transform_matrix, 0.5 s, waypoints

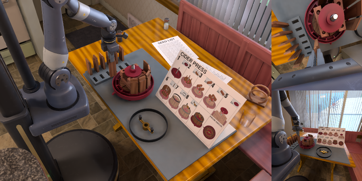R 374 91 959, 0 0 -100, 6 -100 0, 7. Base. Camera -15 -916 1862, 32 60 -73, 88 -48 0
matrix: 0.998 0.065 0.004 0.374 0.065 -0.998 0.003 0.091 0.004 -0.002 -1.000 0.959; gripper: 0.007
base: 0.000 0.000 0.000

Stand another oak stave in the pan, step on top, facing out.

matrix: 0.774 -0.634 0.003 0.378 -0.634 -0.774 0.001 0.006 0.001 -0.003 -1.000 0.959; gripper: 0.000
